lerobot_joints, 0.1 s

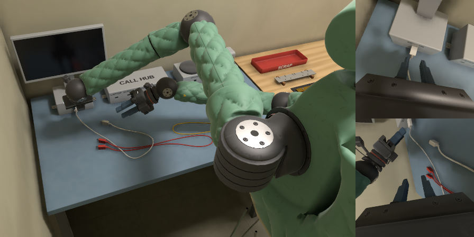R joints 48 7 -69 91 -119 41 69, 707 367 136, 14 87 -47, 3 -48 -88, 34. L joints 93 -18 122 94 131 57 -94, 864 520 88, 56 1 -83, 7 -100 3, 28. Torso joints 746. Base. Camera -269 584 1042, 65 -32 -69, -39 -92 5
{"right_j1.pos": 48.2, "right_j2.pos": 6.9, "right_j3.pos": -68.7, "right_j4.pos": 90.6, "right_j5.pos": -119.3, "right_j6.pos": 40.6, "right_j7.pos": 68.6, "right_grip.pos": 31, "left_j1.pos": 92.9, "left_j2.pos": -17.6, "left_j3.pos": 121.5, "left_j4.pos": 94.5, "left_j5.pos": 130.8, "left_j6.pos": 56.7, "left_j7.pos": -94.0, "left_grip.pos": 25, "t1.pos": 746.2, "forward.pos": 0.0, "left.pos": 0.0, "turn_left.pos": 0.0}

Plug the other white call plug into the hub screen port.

{"right_j1.pos": 48.3, "right_j2.pos": 7.3, "right_j3.pos": -68.3, "right_j4.pos": 91.2, "right_j5.pos": -120.6, "right_j6.pos": 41.4, "right_j7.pos": 70.2, "right_grip.pos": 31, "left_j1.pos": 94.6, "left_j2.pos": -18.2, "left_j3.pos": 122.5, "left_j4.pos": 94.4, "left_j5.pos": 121.6, "left_j6.pos": 54.2, "left_j7.pos": -82.1, "left_grip.pos": 25, "t1.pos": 746.2, "forward.pos": 0.0, "left.pos": 0.0, "turn_left.pos": 0.0}
